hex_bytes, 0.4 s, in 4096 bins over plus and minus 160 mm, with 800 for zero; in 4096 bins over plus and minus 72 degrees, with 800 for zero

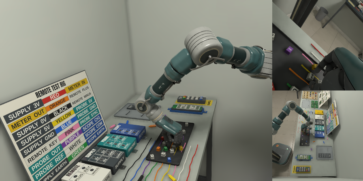R 109 529 816, -1 100 1, 96 1 -27, 11, tips 15 28 124, 15 65 125, 6 43 74, -10 40 66, -22 39 60. Base. Camera 561, -3 32 95, 100 10 0

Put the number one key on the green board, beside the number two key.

803803854800800800E38800800800800800800800800800800800800800800800800800800
